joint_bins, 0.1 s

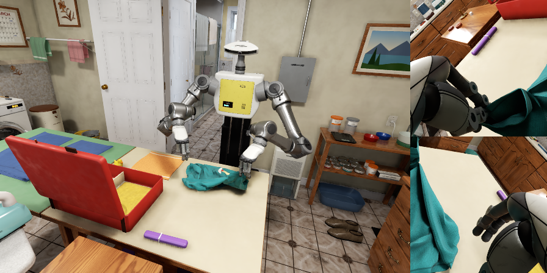R joints 32 32 -24 123 41 -93 19, 605 -158 972, 0 0 -100, 83 56 0, 56, tips 13 15 134, 25 87 135, 7 87 135, -11 43 71. L joints 32 35 -31 119 30 -83 30, 637 161 953, 8 -3 -100, -92 39 -9, 0, tips 19 -54 131, 29 -60 137, 5 -42 130, -11 -51 131. Torso joints 752. Base. Camera 1495 225 1497, -88 -27 -40, -31 95 4

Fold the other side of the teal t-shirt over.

128 126 126 126 122 128 132 93 129 131 128 128 125 128 128 125 128 128 128 128 128 128 128 128 128 128 128 1 128 128 128 128 128 128 128 128 128 128 128 128 128 128 128 128
